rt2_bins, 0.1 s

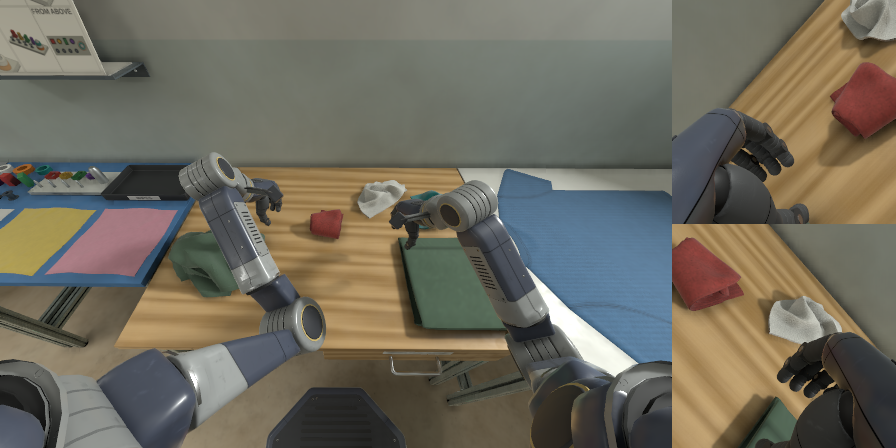R 497 -171 243, 0 0 -100, 97 25 0, 54, tips 15 12 124, 21 82 125, 4 82 125, -13 82 122, -28 84 109. L 548 171 265, 2 0 -100, -96 26 -2, 35, tips 15 -22 124, 21 -72 125, 4 -72 125, -13 -72 122, -27 -74 110. Base. Head 0 49. Camera 111 -1 726, 66 0 -75, 0 -100 0

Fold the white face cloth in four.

0 140 132 127 128 127 125 142 128 128 128 128 128 128 128 128 128 128 128 128 128 128 128 128 128 128 128 128 128 160 128 128 128 128 128 128 128 128 128 128 128 128 128 128 128 128 128 128 128 128
